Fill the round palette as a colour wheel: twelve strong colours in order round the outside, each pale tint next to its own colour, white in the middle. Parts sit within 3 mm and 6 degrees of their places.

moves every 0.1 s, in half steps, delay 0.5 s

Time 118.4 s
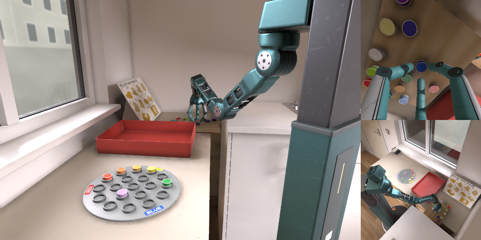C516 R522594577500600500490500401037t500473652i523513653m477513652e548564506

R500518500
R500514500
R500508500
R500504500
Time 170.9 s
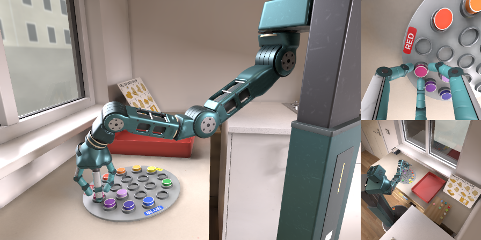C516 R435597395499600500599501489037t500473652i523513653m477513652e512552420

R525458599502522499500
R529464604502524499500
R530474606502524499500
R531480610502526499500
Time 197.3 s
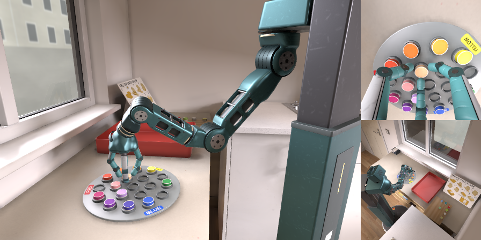C516 R450598421500600500595500469037t500473653i523513652m477513652e523570433

R522448587499518498500
R527456601499520498500
R528464607502522499500
R531474608502524499500
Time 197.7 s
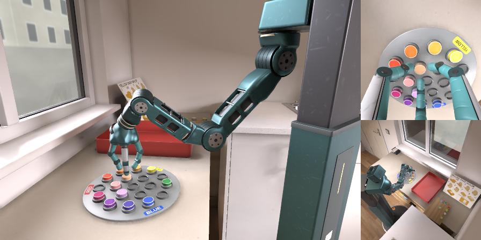C516 R451591425500600500594500466037t500473653i523513652m477513652e521569435

R533482611502526499500
R535490612500528500500
R533496611500528500500
R535498610502528499500
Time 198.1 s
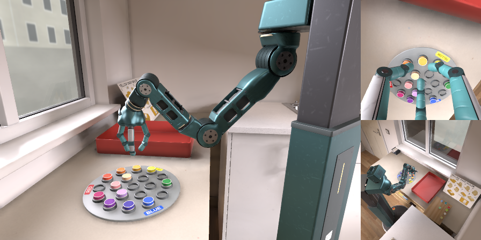C516 R455581443500600499589500455037t500473653i523513652m477513652e519568443

R538500610502528499500
R539500609502528499500
R539500609500528500500
R541500608500528500500
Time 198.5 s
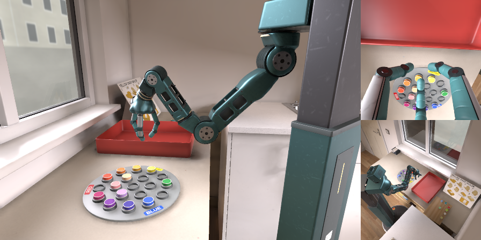C516 R462577466499600500579500439037t500473653i523513652m477513652e520570455

R544500608500528500500
R544500606502526499500
R547498606502526499500
R549498605502528499500
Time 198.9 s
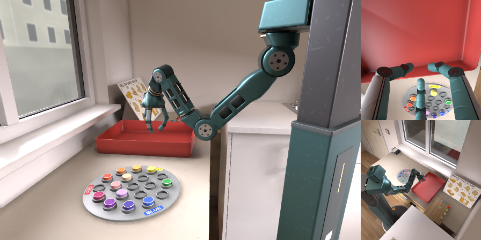C516 R470577488500600500565500424037t500473653i523513652m477513652e523570466

R550500604500528500500
R554500602500526500500
R556500602502526499500
R558498601503526500500
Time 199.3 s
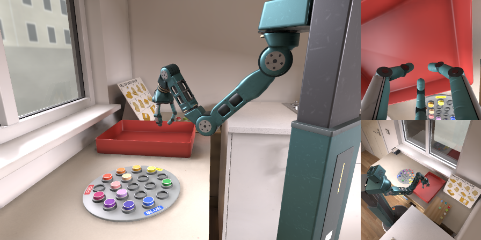C516 R478577510500600500550500413037t500473653i523513652m477513652e526569478

R558500601503526500500
R560500600500524500500
R561500599500524500500
R563500597502522499500
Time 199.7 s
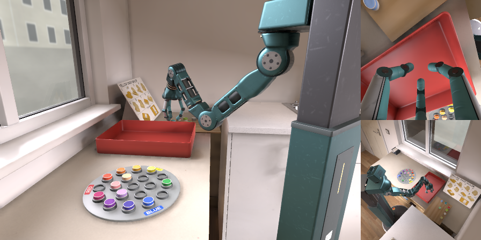C516 R489577532500600499532499405037t500473653i523513652m477513652e531567489

R564502595502522499500
R566506595502522499500
R566512595501522502500
R568516594503520500500
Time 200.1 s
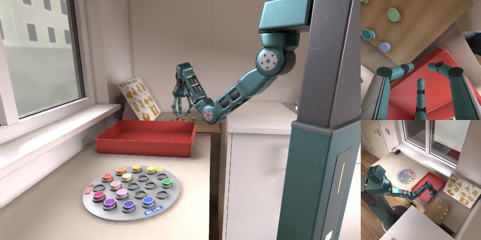C516 R501577552500600499514499401037t500473653i523513652m477513652e537563500

R567520592503518500500
R563528587502516499500
R559536581500516500500
R551542569501514502500
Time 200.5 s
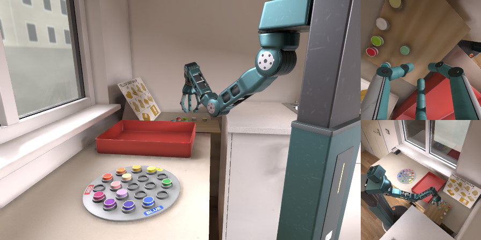C516 R514578572500600499499499400037t500473653i523513652m477513652e543557510

R541546555503510500500
R526544538503506500500
R513536518
R505522507
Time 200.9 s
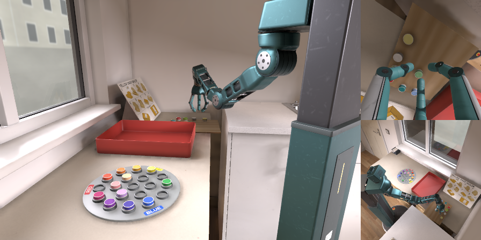C516 R528583591500600499486499401037t500473653i523513652m477513652e550550519

R500512500
hold
hold
hold
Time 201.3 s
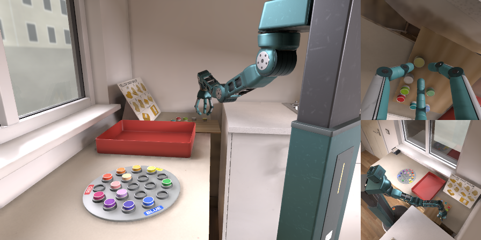C516 R535592601500600499479499402037t500473653i523513652m477513652e553546523

R500510500
R500520500
R500524500
R500518500
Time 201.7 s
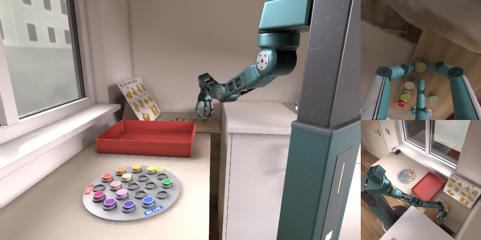C516 R535594601500600500479500402037t500473653i523513652m477513652e553546522

R500514500
R500508500
hold
hold
